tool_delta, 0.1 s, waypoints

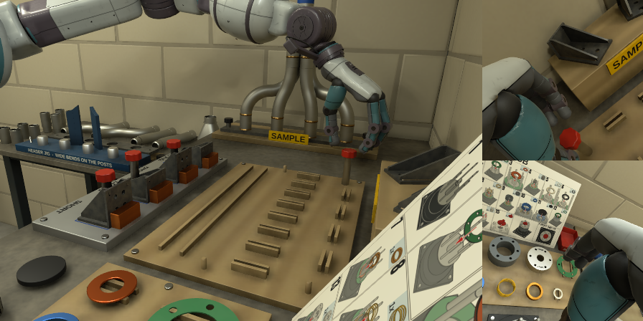R -342 -27 209, 0 100 0, 70 0 -71, 119, tips 21 -14 152, 30 130 154, 6 130 155. L 232 196 701, 0 100 0, -84 0 54, 44, tips 21 -26 153, 34 -90 155, 9 -91 154. Base. Camera 295, 1 33 94, 100 -2 0

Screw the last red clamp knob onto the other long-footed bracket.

R500500500 L500500502500500500499t500500500i500500499m500501500 B500500500
